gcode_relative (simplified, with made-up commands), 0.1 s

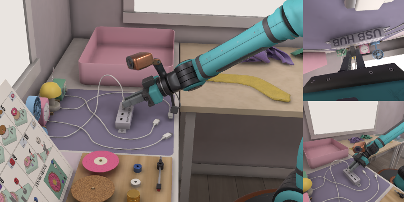R 481 -402 54, 82 -33 -47, 37 93 0, 15. Base. Camera 811 813 727, -28 -84 -47, -95 31 2

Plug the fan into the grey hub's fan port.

G91 G1 X0.2 Y0.3 Z-4.4 A0.0 B0.0 C0.0 S0.5
